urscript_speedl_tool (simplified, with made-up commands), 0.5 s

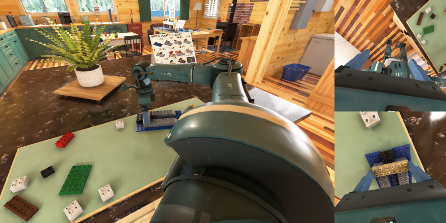R -97 406 555, 0 100 0, -13 -1 99, 95. L -326 -30 -110, 0 100 0, 44 0 90, 110. Base. Head -64 35. Camera 457, 0 57 82, 100 0 0

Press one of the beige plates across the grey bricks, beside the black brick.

right: speedl(in_tool([-0.001, 0.000, 0.010, 0.00, 0.00, 0.00]), a=5)
right: rq_move(57)
left: speedl(in_tool([0.000, 0.000, 0.000, 0.00, 0.00, 0.00]), a=5)
left: rq_move(0)
set_base([0.000, 0.000, 0.000])
set_head([0.00, 0.00])
